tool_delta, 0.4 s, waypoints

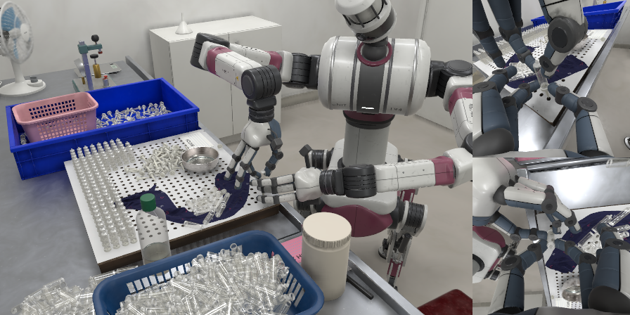R 44 559 955, 0 100 0, -90 0 -43, 7, tips 0 -14 145, 23 78 145, 0 11 146, -23 85 142. L 59 600 958, -88 26 40, 46 23 86, 11, tips 0 3 141, 23 -62 147, 0 -25 148, -23 -40 147. Camera 676, -2 48 88, 100 4 0

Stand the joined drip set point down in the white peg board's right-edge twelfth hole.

R500500494500500500493t500509496i500500500m500486493r500500500 L500500500500500500489t500498498i500500500m500505499r500500500
